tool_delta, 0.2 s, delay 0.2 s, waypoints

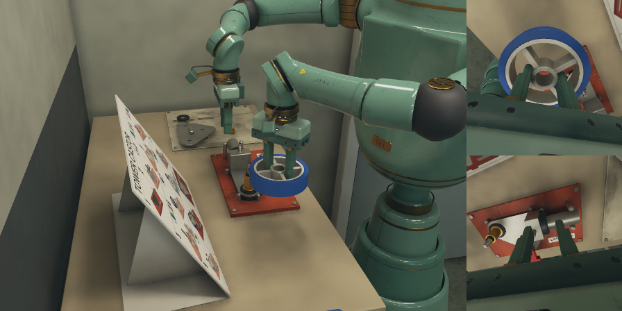R -19 489 1070, 0 100 0, -18 0 98, 35. L 96 485 832, 1 100 0, -83 0 56, 37. Base. Camera 625, 0 47 88, 100 0 0

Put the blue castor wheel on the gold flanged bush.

R533640500499500521500 L446605498499501508463 B500500500
